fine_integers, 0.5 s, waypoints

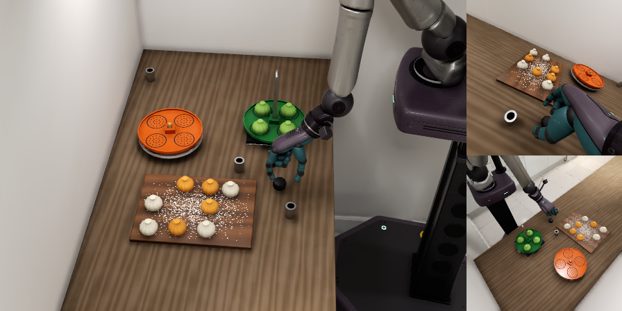R 393 301 75, -4 29 -96, 99 15 0, 30, tips 15 16 125, 15 78 125, 6 43 74, -10 41 66, -21 39 60. Base. Camera 235 1464 1309, 17 -69 -71, -97 -24 0
39329,30107,7459,-18925,-21997,-2898,2998,1539,1565,12464,1475,7816,12497,644,4310,7413,-956,4061,6580,-2105,3891,5965,0,0,0

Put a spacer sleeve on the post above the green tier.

36553,35932,6152,-19305,-19290,-5138,3031,1544,1516,12464,1497,7767,12497,645,4311,7425,-960,3983,6521,-2084,3883,5968,-14,21,-1
